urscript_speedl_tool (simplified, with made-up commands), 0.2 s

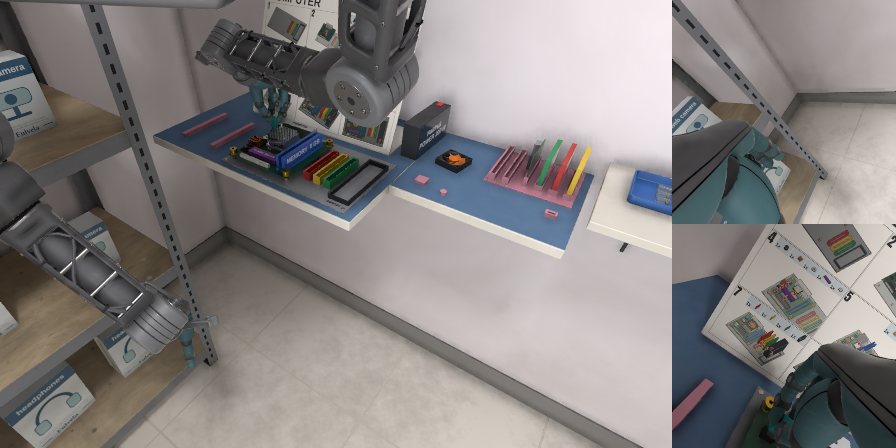R -152 425 899, 3 100 4, 56 -5 82, 0, tips 12 40 123, 23 50 123, 2 57 125, -10 43 56. L -306 732 499, 0 100 -1, 34 -1 -94, 96, tips 15 12 123, 21 -106 124, 4 -106 125, -13 -107 122. Camera 1364, 0 64 77, 100 0 0

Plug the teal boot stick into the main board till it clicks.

right: speedl(in_tool([-0.007, -0.001, 0.011, 0.00, 0.00, 0.00]), a=5)
right: rq_move(255)
right: set_thumb([0.006, -0.002, 0.001])
right: set_index([0.003, 0.009, 0.004])
right: set_middle([-0.003, -0.007, -0.003])
right: set_ring([0.000, 0.000, 0.000])
left: speedl(in_tool([0.000, 0.000, 0.000, 0.00, 0.00, 0.00]), a=5)
left: rq_move(0)
left: set_thumb([0.000, 0.000, 0.000])
left: set_index([0.000, 0.000, 0.000])
left: set_middle([0.000, 0.000, 0.000])
left: set_ring([0.000, 0.000, 0.000])
